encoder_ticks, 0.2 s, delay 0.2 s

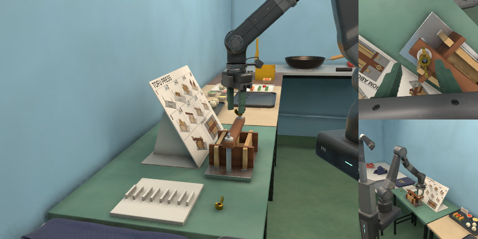R joints 22 31 101 0 48 -39, 418 -215 147, 0 -1 -100, -29 96 -1, 50. Torso joints 491. Base. Camera 826 928 438, -18 -95 -26, -98 19 -3
2297,2395,3199,2044,2596,1609,50,491,0,0,2048

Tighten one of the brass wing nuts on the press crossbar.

2327,2429,3133,2045,2634,1483,50,491,0,0,2048
